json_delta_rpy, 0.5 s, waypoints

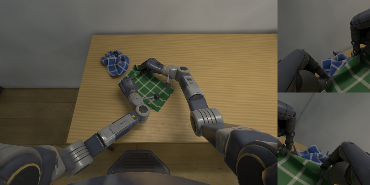R 611 -13 843, 23 67 -71, 38 61 70, 0, tips 11 44 125, 17 55 127, 6 45 63, -10 43 56, -22 42 51. L 535 61 845, 68 24 -69, -60 -35 -72, 0, tips 15 -39 125, 16 -53 126, 6 -45 63, -10 -43 56, -22 -42 51. Base. Head 0 60. Camera 100 -1 1479, 50 0 -87, 0 -100 0

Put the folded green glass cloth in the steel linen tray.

{"right": {"position": {"x": 1.0, "y": 0.8, "z": 0.8}, "rotation": {"roll": -0.7, "pitch": 0.4, "yaw": 0.0}, "thumb": {"thumb_x": 5.0, "thumb_y": 4.5, "thumb_z": -5.0}, "index": {"index_x": 1.5, "index_y": -7.5, "index_z": -6.0}, "middle": {"middle_x": 0.0, "middle_y": -1.0, "middle_z": 4.5}, "ring": {"ring_x": 0.0, "ring_y": -1.0, "ring_z": 3.6}, "little": {"little_x": 0.0, "little_y": -1.0, "little_z": 2.5}}, "left": {"position": {"x": 0.4, "y": 1.1, "z": 0.3}, "rotation": {"roll": -0.7, "pitch": 0.4, "yaw": 0.0}, "thumb": {"thumb_x": 1.5, "thumb_y": -7.5, "thumb_z": -6.0}, "index": {"index_x": 2.0, "index_y": 6.5, "index_z": -6.0}, "middle": {"middle_x": 0.0, "middle_y": 1.5, "middle_z": 5.5}, "ring": {"ring_x": 0.0, "ring_y": 1.5, "ring_z": 2.5}, "little": {"little_x": 0.5, "little_y": 1.5, "little_z": 3.0}}, "head": {"pan": -0.1, "tilt": 0.0}}
